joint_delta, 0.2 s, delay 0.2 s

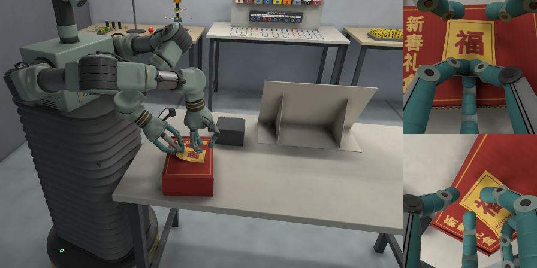R joints 107 11 -113 86 -96 74 26, 551 11 906, 13 12 -98, -90 -40 -17, 30, tips 0 -23 147, 20 11 146, -20 12 146. L joints 109 -10 -122 114 -147 108 55, 473 -15 882, 66 28 -69, 65 -67 36, 0, tips 0 7 147, 6 -3 144, -6 -5 146. Torso joints 294. Base. Camera 928 -796 1469, -37 78 -50, 90 44 1

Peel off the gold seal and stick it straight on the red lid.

R501471484504475501540501t500500500i500500500m500500500 Lt500490495i492504495m511508493 B500500500
